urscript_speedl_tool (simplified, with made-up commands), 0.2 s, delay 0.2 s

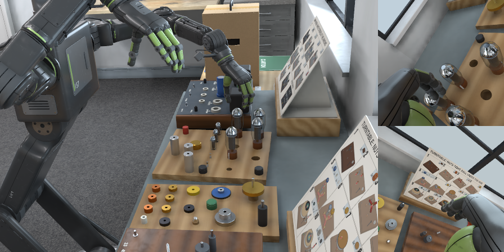R -94 283 939, -1 100 0, 92 1 -40, 96, tips 15 -12 123, 21 106 124, 4 106 125, -13 107 122, -28 104 102. L 123 583 1414, 0 100 0, -72 0 69, 56, tips 15 -11 124, 24 -82 125, 6 -82 125, -10 -40 66, -21 -39 59. Base. Camera 735, -3 42 91, 100 7 0

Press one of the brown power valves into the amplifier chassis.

right: speedl(in_tool([0.000, 0.000, 0.000, 0.00, 0.00, 0.00]), a=5)
right: rq_move(0)
right: set_thumb([0.000, 0.000, 0.000])
right: set_index([0.000, 0.000, 0.000])
right: set_middle([0.000, 0.000, 0.000])
right: set_ring([0.000, 0.000, 0.000])
right: set_little([0.000, 0.000, 0.000])
left: speedl(in_tool([-0.002, -0.001, 0.021, 0.00, 0.00, 0.00]), a=5)
left: rq_move(106)
left: set_thumb([0.000, 0.000, 0.000])
left: set_index([0.000, 0.000, 0.000])
left: set_middle([0.000, 0.000, 0.000])
left: set_ring([0.000, 0.000, 0.000])
left: set_little([0.000, 0.000, 0.000])
set_base([0.000, 0.000, 0.00])
